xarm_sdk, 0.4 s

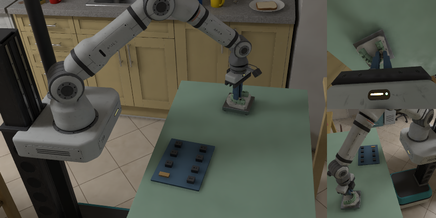R 619 308 68, 0 0 -100, -52 -85 0, 9. Base. Camera 657 -979 968, -21 77 -60, 98 21 -8
arm.set_servo_cartesian([618.8, 308.1, 68.2, -179.8, 0.1, -31.5])
arm.set_gripper_position(68)
base.move(0.0, 0.0, 0.0)

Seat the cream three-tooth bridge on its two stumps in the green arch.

arm.set_servo_cartesian([618.7, 308.1, 67.9, -179.7, 0.1, -31.5])
arm.set_gripper_position(230)
base.move(0.2, 0.0, 0.0)
